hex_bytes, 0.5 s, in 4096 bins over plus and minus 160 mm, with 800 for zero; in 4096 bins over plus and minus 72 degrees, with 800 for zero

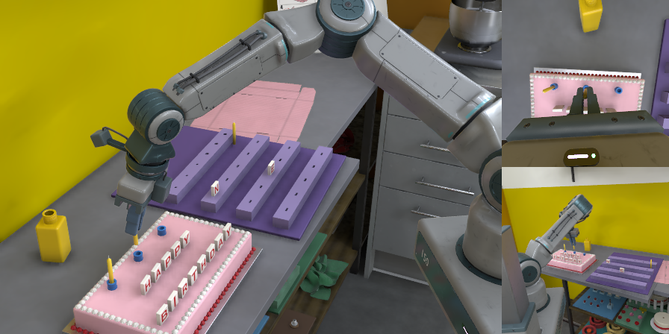R -202 682 969, -25 97 7, 26 0 97, 6. Base. Camera 804, 0 50 86, 100 0 0

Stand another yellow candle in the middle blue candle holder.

7B17FE91E800800800FEE800800800
